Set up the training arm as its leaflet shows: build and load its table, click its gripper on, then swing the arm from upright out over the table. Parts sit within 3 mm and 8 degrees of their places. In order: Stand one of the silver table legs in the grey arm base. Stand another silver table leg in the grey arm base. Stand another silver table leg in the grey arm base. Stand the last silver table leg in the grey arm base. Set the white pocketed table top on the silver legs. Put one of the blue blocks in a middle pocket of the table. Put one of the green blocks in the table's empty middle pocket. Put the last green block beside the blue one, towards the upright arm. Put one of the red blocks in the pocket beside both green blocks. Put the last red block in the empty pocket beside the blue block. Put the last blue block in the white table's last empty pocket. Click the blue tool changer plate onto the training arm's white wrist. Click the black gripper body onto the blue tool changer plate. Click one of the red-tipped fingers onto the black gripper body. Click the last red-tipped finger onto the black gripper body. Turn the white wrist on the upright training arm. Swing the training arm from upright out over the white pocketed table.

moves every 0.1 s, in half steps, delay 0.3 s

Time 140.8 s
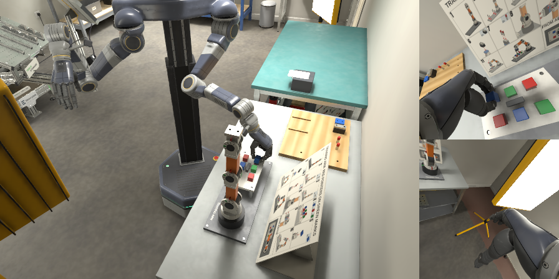C542 R362645476500600500518500402096t515488623i521606624m504606625r487607622l472604602e345661537 L541719459484598492405487527018t514472624i524441626m506438625r490458556l478458551e472670530

L511502507
L509502505
L503504503500500497500
L497506500504500489500
L493506498506500482500
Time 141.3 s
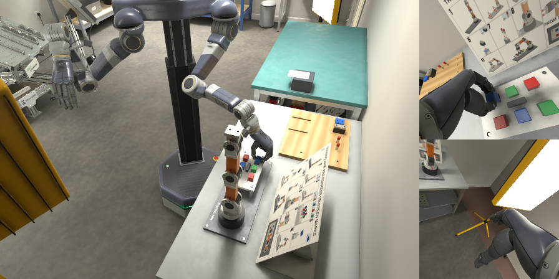C542 R362645476500600500518500402096t515488623i521606624m504606625r487607622l472604602e345661537 L542720460484598493405487527018t515472624i524441626m506438625r490458556l478458551e473670530

L492504499506500479500
L492504499508500481500
L496502498504500489500
hold
hold
